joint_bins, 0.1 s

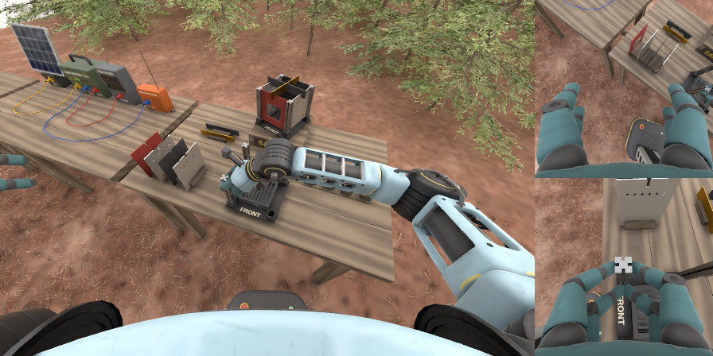R joints 65 22 -78 108 -123 59 -74, 437 116 152, 25 60 -76, 93 -37 1, 13, tips 19 -15 130, 19 14 130, -19 5 130, -19 -5 130. L joints 105 130 -54 141 -74 94 -59, 271 442 381, 58 14 -80, 32 -95 6, 112, tips 19 66 131, 19 -66 131, -19 -66 131, -19 66 131. Torso joints 704. Base. Camera 126 3 595, 60 0 -80, 1 -100 0

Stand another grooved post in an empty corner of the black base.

131 128 130 130 131 131 129 32 128 124 129 128 134 130 128 133 130 128 123 130 128 128 128 128 128 128 128 255 128 128 128 128 128 128 128 128 128 128 128 128 128 128 128 128
